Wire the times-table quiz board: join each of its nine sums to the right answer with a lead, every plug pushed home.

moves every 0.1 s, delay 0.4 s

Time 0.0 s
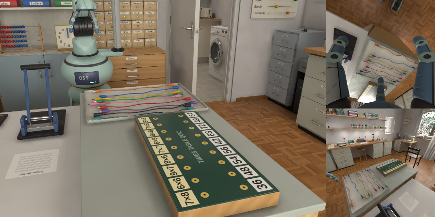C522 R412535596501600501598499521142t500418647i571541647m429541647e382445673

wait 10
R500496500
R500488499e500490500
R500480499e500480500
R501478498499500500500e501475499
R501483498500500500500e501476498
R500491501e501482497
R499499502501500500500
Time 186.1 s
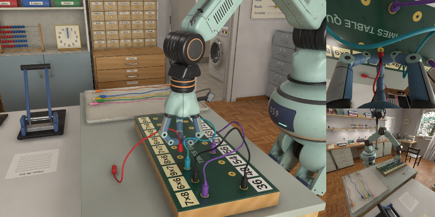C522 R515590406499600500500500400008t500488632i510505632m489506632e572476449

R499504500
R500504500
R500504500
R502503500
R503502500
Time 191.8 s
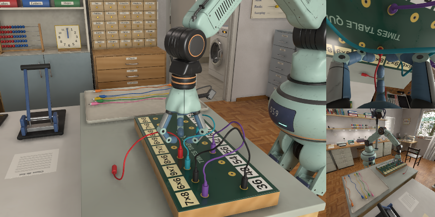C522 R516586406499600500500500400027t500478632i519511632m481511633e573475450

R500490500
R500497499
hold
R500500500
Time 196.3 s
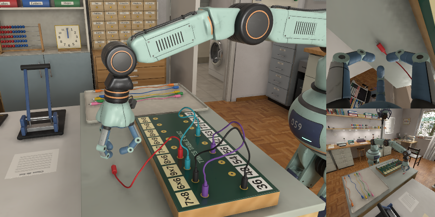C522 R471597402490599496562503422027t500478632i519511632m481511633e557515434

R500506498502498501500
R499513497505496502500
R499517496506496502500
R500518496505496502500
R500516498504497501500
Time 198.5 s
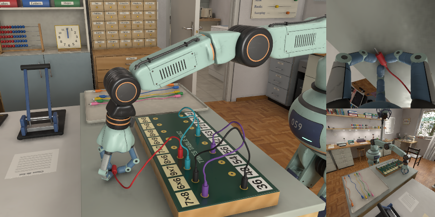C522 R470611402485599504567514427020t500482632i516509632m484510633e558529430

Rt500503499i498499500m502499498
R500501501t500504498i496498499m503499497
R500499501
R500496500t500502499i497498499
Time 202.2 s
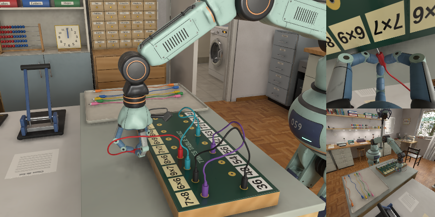C522 R484604418499600500451499413013t500486631i513509631m488506632e559500440

R505494501
R507495501
R508495501m505500499
R508496502
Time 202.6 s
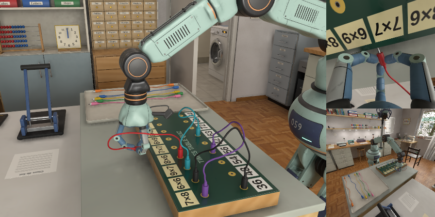C522 R485603418499600500450499413013t500486632i513510631m488506632e559498440

R508498502t500502499i491492492m506499498
Ri497498499m504497496
Rt500501499i498499500m504496496
Ri500501501
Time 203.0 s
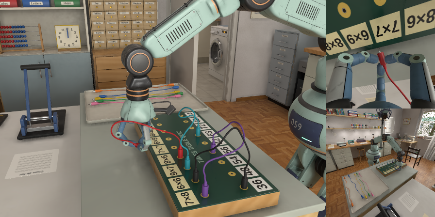C522 R486599418499600500450499413013t500486631i513510632m488507632e560494440

Ri500501501m502497497
Rm502498498
Rt500503499i498499500m503497499
hold
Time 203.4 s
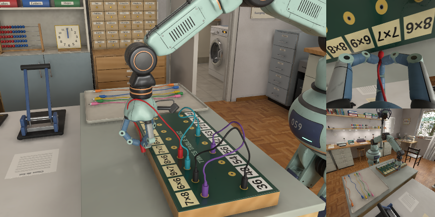C522 R488599419500600500450500413009t500487631i510506630m490507632e561492440

R496499500500499500500t500503499i496497498m503497498
R486499500500497500500t500504498m504497497
R477495500500494500500t500505498i495496497m505497497
R471486500500491500500t500505497
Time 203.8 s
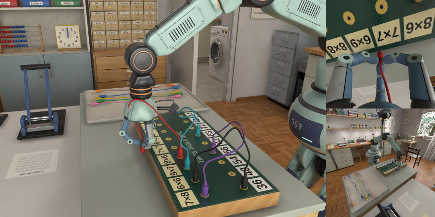C522 R488599419500600500450500413009t500487631i511507631m490505631e561493440

R474474500500489500500
R487460500500487500500t500505496i494496496m506496496
R497449500500487500500t500506496i494495495m506495495
R501442501500487500500i493494494m507495494
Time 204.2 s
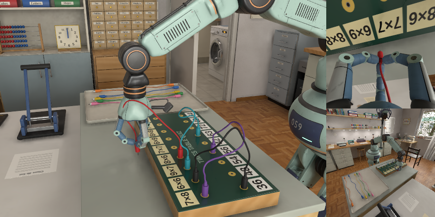C522 R483598419500600500455500411008t500487632i511507632m490505632e559498441

R507441505499490498500t500506497i492495494m509495493
R521447511
R538459517499502496500m507497496
R551475521500507497500i493496496m508497495
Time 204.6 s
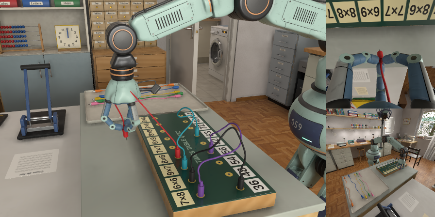C522 R476583418498600501473500404008t500488631i511507632m490505632e559499441

R559484522500510498500t500504498
R563490521499512499500
R564494517500512499500
R565497513500511499500
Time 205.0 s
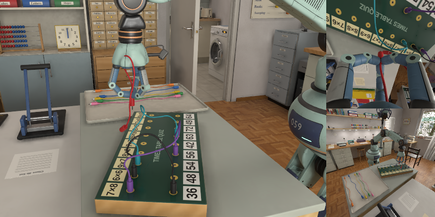C522 R482564421498600500481500402003t500490630i509505631m492503631e567478444

R564500505500513499500
R558501492500517499500
R547501476500521499500
R531501458500526499500
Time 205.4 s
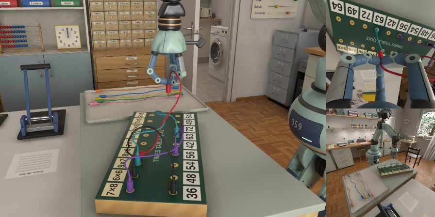C522 R506557431499600500466499406003t500490631i509505631m492503631e587455450

R518501445500529499500
R511501438499530499500
R508502437499530500500
R507506439499531500500
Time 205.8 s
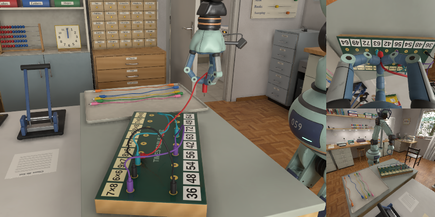C522 R534556428499600500443499418003t500490631i509505631m492503631e603444451

R505516447499527500500
R503533466499515500500
R501546484
R500551495
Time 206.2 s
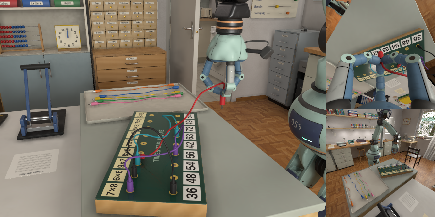C522 R541557403500600501413500451003t500490631i509505631m492503631e603446442

R500547499
R500536500499500500500
R500523500
R500511501
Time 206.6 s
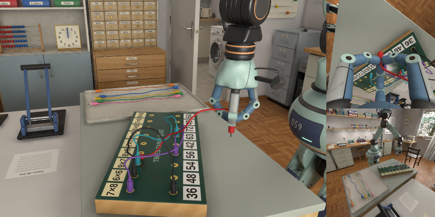C522 R542569388500600501403500474003t500490631i509505631m492503631e597454431

hold
hold
hold
R498491501
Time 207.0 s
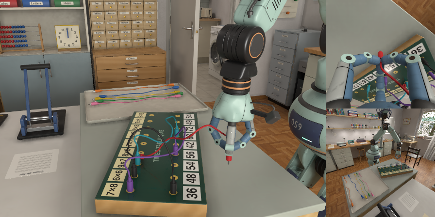C522 R542586387500600501403501474003t500490631i509505631m492503631e590461426

R497481502500499500500
R496471503500498500500
R495465504500497500500
R492461506500497500500
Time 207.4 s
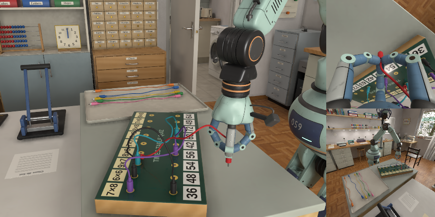C522 R542586387500600501403500474003t500490631i509505631m492503631e590461426

R489461508500497500500
R485463510500498500500
R482465512500498500500
R478469515500497500500
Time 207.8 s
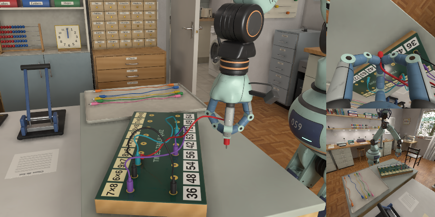C522 R540573389500600500404500471003t500490631i509505631m492503631e594456430

R475472517500497500500
R473474517501498500500
R472475517501498500500
R472475517500497500500
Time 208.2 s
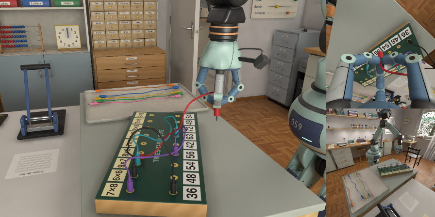C522 R533556394500600500406500467003t500490631i509505631m492503631e597452436

R472475518500497500500
R473475518500498500500
R472475517500498500500
R473475517501498500500
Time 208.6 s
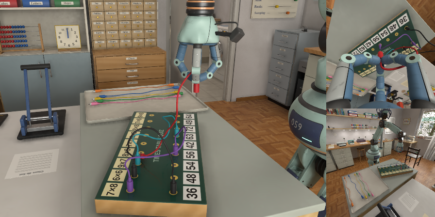C522 R521545401500600500407500463003t500490631i509505631m492503631e594452439

R474477516501498501500
R479481513500498501500
R486486510500498500500
R493493505
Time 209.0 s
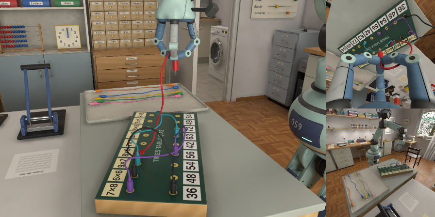C522 R509534408500600499408500460003t500490631i509505631m492503631e589455442

hold
hold
R500500500
hold
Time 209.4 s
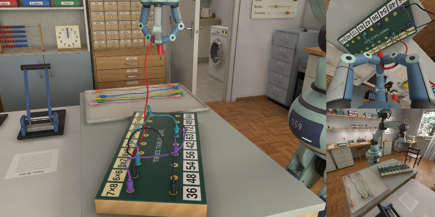C522 R501526414500600499410500457003t500490631i509505631m492503631e583460443

R499499500
R495492502
R490486504500499500500
R483484510500498501500
R479486516499498503500
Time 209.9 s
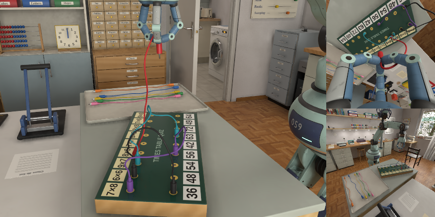C522 R500526414500600500410500457003t500490631i509505631m492503631e583460443

R478493521499498504500
R478499525499497506500
R477502526499497507500
R478501527499498507500
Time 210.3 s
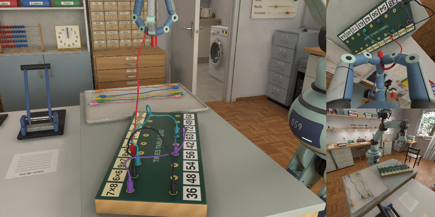C522 R497522415500600500410500456003t500490631i509505631m492503631e579464443

R478502527500498508500
R478502527500498508500
R478502527500498508500
R478503526501498508500
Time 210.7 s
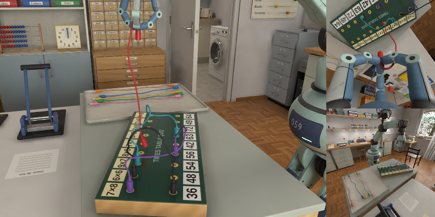C522 R486520426492600497413491452003t500490631i509505631m492503631e575466448

R479505525501498508500
R482508521501497506500
R489513513
R495519505501498499500
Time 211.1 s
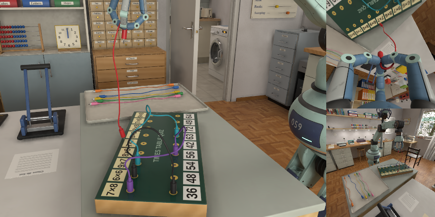C522 R475520438480598496416481450003t500490631i509505631m492503631e574467453

R498522501502499497500
R500521498501499497500
R503521492501498496500
R505521486501498495500
